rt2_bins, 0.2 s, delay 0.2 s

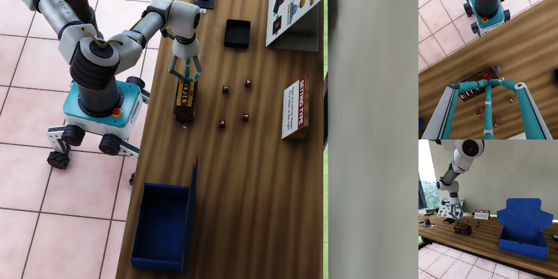R 438 -142 106, -1 0 -100, 76 65 0, 1, tips 0 -7 200, 6 3 199, -6 4 200. Base. Camera 761 -1141 1568, -11 47 -87, 97 26 2

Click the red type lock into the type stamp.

0 128 128 129 128 128 128 255 128 128 128 128 128 128 128 128 128 128 128 128
